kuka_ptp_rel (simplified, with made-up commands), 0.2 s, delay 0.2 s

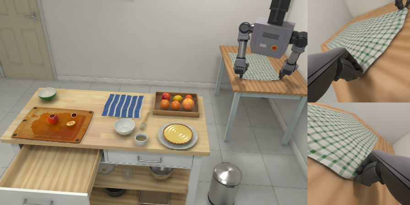R joints 14 -4 70 23 -55 -43, 523 -163 22, -2 5 -100, 82 58 1, 0, tips 14 38 125, 21 51 126, 5 51 124, -12 42 56, -27 39 52. L joints -26 -9 104 2 -40 -5, 316 204 23, 2 -10 -99, -100 0 -2, 0, tips 12 -46 123, 21 -50 125, 5 -60 122, -11 -40 63, -27 -38 57. Torso joints 573. Base. Camera -2305 -168 1452, 71 39 -58, 49 -87 2

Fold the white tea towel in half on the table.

R: PTP_REL {A1 0.15, A2 -0.02, A3 0.07, A4 -0.06, A5 -0.19, A6 0.11}
R: SET_little({little_x -0.3, little_y 1.0, little_z -0.9})
L: PTP_REL {A1 0.09, A2 0.12, A3 0.19, A4 0.04, A5 -0.27, A6 0.09}
L: SET_ring({ring_x -0.1, ring_y -0.5, ring_z -2.8})
L: SET_little({little_x 0.0, little_y 0.0, little_z -1.2})
